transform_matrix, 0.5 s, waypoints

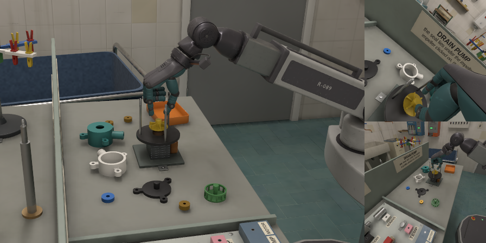R 673 100 133, 0 1 -100, 99 15 0, 9, tips 15 28 121, 15 67 123, 6 36 87, -9 31 78, -18 32 70. Base. Camera 734 1309 667, -9 -90 -42, -100 8 4
matrix: -0.155 0.988 0.002 0.673 0.988 0.155 0.008 0.100 0.007 0.003 -1.000 0.133; gripper: 0.009; thumb: 0.015 0.028 0.121; index: 0.015 0.067 0.123; middle: 0.006 0.036 0.087; ring: -0.009 0.031 0.078; little: -0.018 0.032 0.070
base: 0.000 0.000 0.000

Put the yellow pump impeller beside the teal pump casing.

matrix: -0.156 0.988 0.002 0.673 0.988 0.156 0.008 0.099 0.007 0.003 -1.000 0.118; gripper: 0.011; thumb: 0.015 0.027 0.122; index: 0.015 0.066 0.122; little: -0.018 0.033 0.071
